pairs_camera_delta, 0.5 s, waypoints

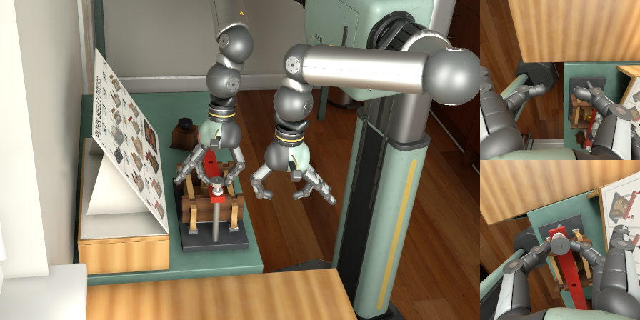R -51 43 1540, -7 92 39, -100 -8 1, 26, tips 0 -22 144, 23 87 141, 0 21 146, -23 88 140. L 91 81 1448, -6 83 55, -100 -1 -9, 41, tips 0 30 129, 23 -102 129, 0 -29 131, -23 -100 131. Base. Camera 1078, 6 -83 -55

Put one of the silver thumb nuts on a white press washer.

R: position x=+2 y=+0 z=-2 rotation rx=-0.3 ry=-1.0 rz=+1.5 grip=-15 thumb thumb_x=+0 thumb_y=+14 thumb_z=-5 index index_x=+0 index_y=+1 index_z=-1 middle middle_x=+0 middle_y=-22 middle_z=-8 ring ring_x=+0 ring_y=+0 ring_z=+0 | L: position x=+0 y=+0 z=+0 grip=+1 thumb thumb_x=+0 thumb_y=+0 thumb_z=+0 index index_x=+0 index_y=+0 index_z=+0 middle middle_x=+0 middle_y=+0 middle_z=+0 ring ring_x=+0 ring_y=-3 ring_z=-3 | base forward=+0 left=+0 turn_left=+0.0
